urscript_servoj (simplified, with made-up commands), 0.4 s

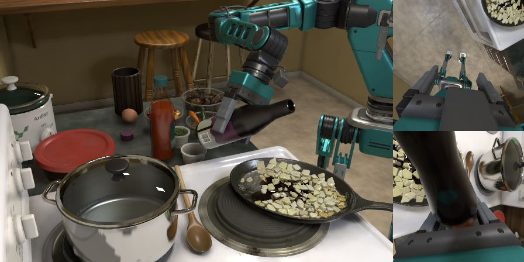R joints 79 56 -75 101 -127 79 -13, 577 -315 120, 57 -17 -80, 66 -48 58, 69. L joints 112 14 -79 99 -66 102 -90, 347 -6 262, 0 0 -100, 0 -100 0, 94. Torso joints 227. Camera 1327 -65 544, -81 -36 -47, -41 91 0
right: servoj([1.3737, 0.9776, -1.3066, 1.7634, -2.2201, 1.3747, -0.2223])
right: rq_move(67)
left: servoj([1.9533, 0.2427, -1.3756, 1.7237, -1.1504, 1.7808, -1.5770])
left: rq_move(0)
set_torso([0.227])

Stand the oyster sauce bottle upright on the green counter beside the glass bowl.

right: servoj([1.2955, 1.2145, -1.1892, 1.9081, -2.0332, 1.1767, -0.1310])
right: rq_move(94)
left: servoj([1.9537, 0.2437, -1.3751, 1.7266, -1.1502, 1.7804, -1.5752])
